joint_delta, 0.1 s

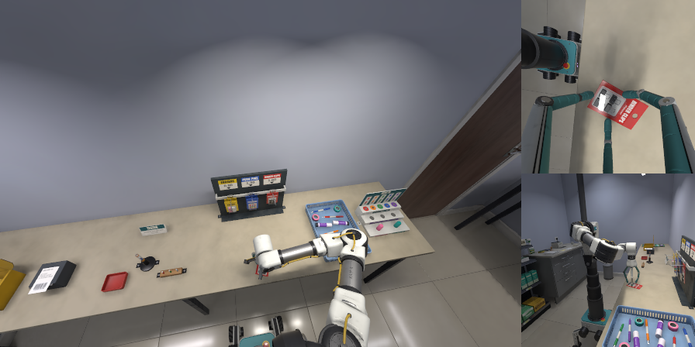R joints 73 41 -99 133 66 -84 114, 391 -79 21, 0 0 -100, 94 -34 0, 64, tips 0 -38 199, 33 19 199, -34 19 200. Torso joints 413. Base. Camera 66 -20 1100, 69 -11 -72, -15 -99 0

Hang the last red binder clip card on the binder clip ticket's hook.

R494503498497491508497501t500500500i500500500m500500500 B500500500
